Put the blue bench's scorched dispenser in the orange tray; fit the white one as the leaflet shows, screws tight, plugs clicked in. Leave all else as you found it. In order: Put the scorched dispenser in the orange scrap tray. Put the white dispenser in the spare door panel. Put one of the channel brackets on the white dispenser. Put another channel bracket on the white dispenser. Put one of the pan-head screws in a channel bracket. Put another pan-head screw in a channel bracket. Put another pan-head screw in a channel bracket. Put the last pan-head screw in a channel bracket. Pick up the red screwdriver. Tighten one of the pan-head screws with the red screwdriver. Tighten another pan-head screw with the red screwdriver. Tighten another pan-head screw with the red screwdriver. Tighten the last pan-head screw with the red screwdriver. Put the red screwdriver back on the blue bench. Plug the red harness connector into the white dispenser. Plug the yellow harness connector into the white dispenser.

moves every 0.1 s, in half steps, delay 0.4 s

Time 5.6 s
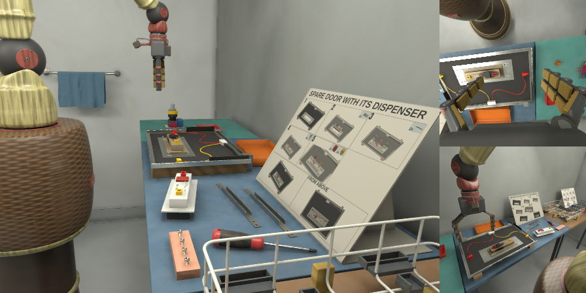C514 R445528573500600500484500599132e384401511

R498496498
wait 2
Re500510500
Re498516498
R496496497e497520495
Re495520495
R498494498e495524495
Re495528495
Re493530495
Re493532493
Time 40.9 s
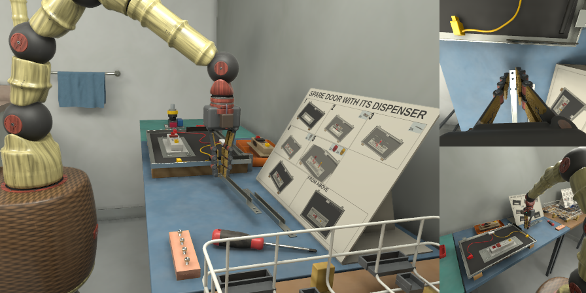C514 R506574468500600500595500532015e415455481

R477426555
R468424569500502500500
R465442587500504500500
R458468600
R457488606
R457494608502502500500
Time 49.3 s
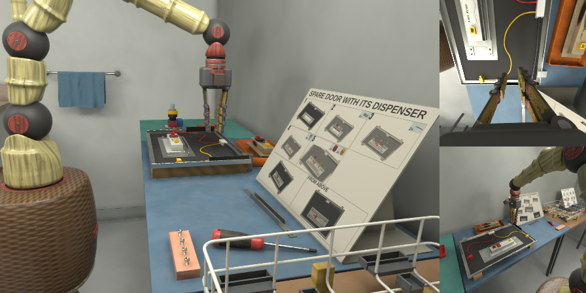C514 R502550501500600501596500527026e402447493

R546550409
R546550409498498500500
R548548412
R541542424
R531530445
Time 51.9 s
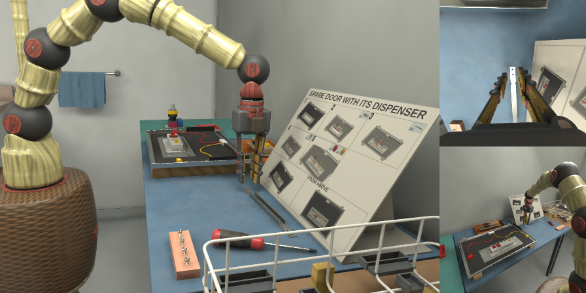C514 R525574459500600500596500529026e430464476

hold
hold
R498500502500500500490
R498500502500500500490
R498500502500500500490
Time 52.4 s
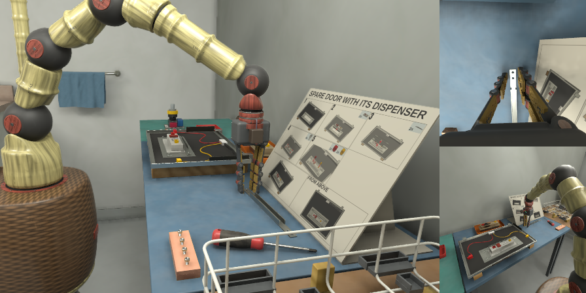C514 R525582459500600500595500530026e432466476

hold
hold
R496498501500500500480
R496498501
hold
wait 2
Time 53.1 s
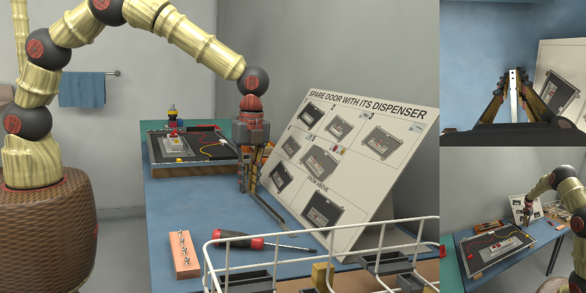C514 R525582459500600500595500530016e432467476

hold
hold
hold
hold
hold
hold
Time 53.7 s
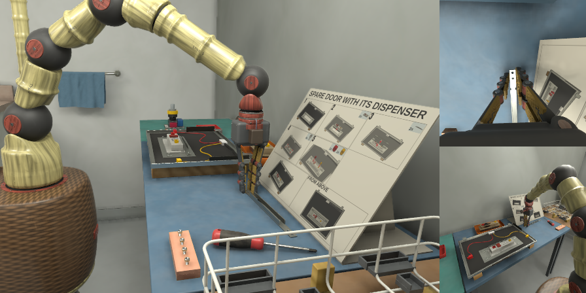C514 R525582459500600500595500530015e432466476

R498490502
R498474500
R500460500
R500454500
R500462500
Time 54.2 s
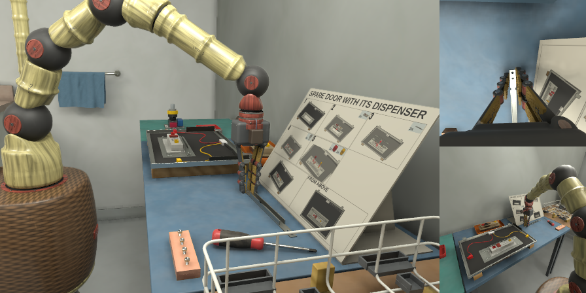C514 R525582459500600500595500530015e432467476

hold
hold
R498498502
hold
hold
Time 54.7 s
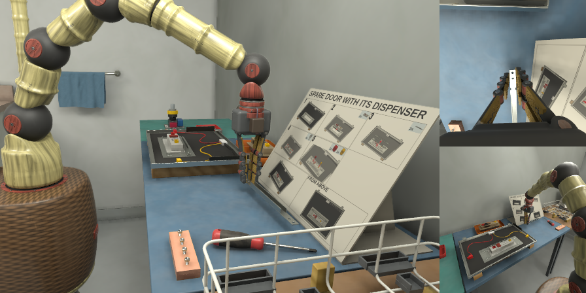C514 R525574459500600501595500530015e430464476

hold
R484484521
R467472543498502500500
R452456566
R442450576
R441448584
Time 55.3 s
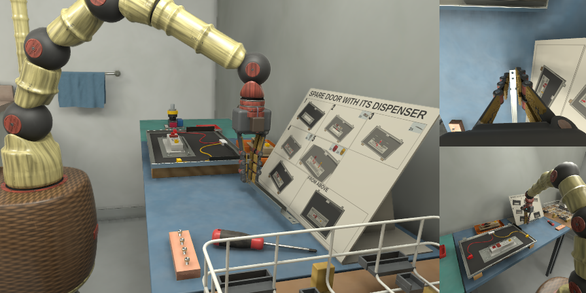C514 R525574459500600501595500530015e430464476

R439450584500502500500
R438458586
R436468587
R436480589502502502500
R435490591
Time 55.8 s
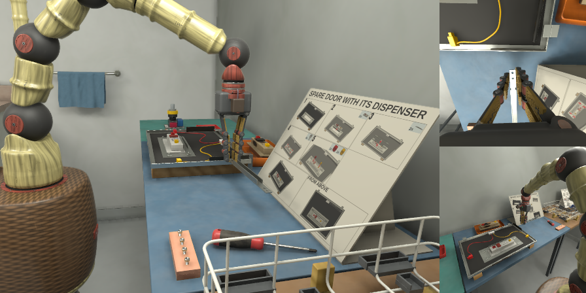C514 R512564477501600499596500529015e417455484

R433496591
R433498591
R433496591502502500500
R433496591
R433496591
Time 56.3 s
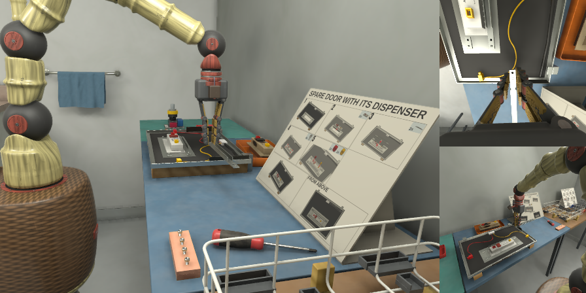C514 R496558499500600499596500527015e401447491

R433498591
R433498591502502500500
R435496591
R434496589
R434496589
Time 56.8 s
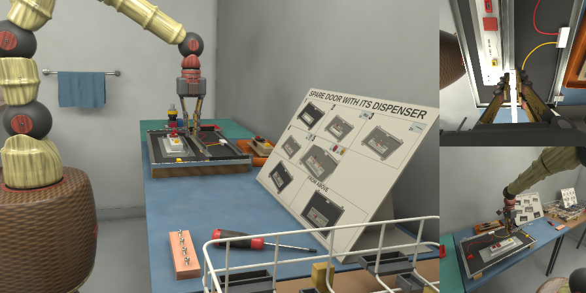C514 R479558523501600500596499526015e389444496

R433498591502502502500
R433498591
R433500591
R439504584502502500500
R458526557
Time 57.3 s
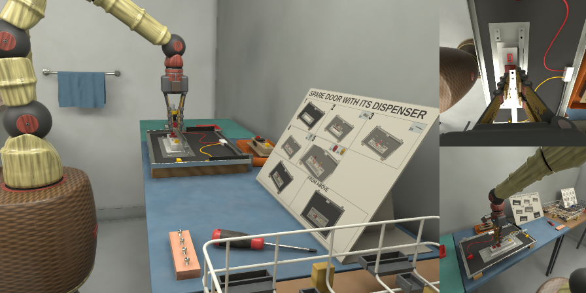C514 R463558546501600500597499525015e381443499

R481544523
R496536501
hold
R498496498
hold
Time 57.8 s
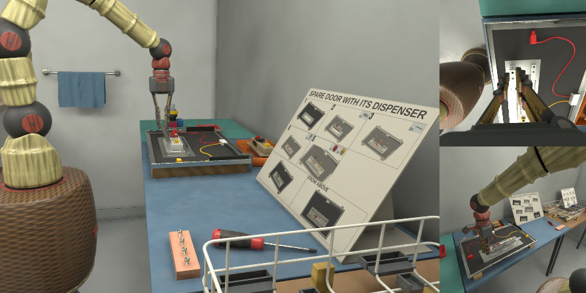C514 R449562566501600500597499524015e379443504

hold
hold
R499498496
R499498494
hold
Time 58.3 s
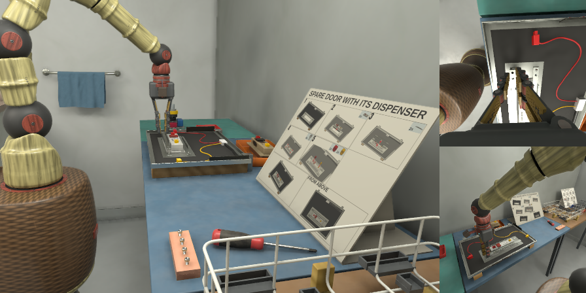C514 R449565566500600501597499524015e380444505

hold
hold
hold
hold
hold
